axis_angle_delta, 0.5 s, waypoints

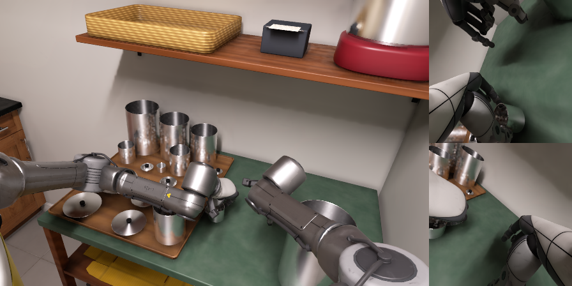R 738 31 104, 1 0 -100, 82 57 1, 57, tips 10 1 134, 16 101 135, 7 47 80, -11 43 71. L 663 168 48, 5 34 -94, -99 14 0, 30, tips 13 -16 134, 17 -75 136, 7 -48 67, -12 -47 60. Base. Camera 153 -344 733, 58 62 -52, 75 -66 5

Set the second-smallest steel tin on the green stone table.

right position: 0.0 0.0 0.0; gripper: 5.8; thumb: 0.0 -0.1 0.0; index: 0.0 0.0 0.0; middle: 0.0 0.0 0.0; ring: 0.0 0.0 0.1
left position: -0.1 0.0 -0.4; rotation: -0.98 0.18 -0.10 0.1; gripper: 1.6; thumb: 0.0 -0.2 0.0; index: 0.0 0.2 0.0; middle: 0.0 0.0 0.0; ring: 0.0 0.0 0.0
base: 0.0 0.0 0.0
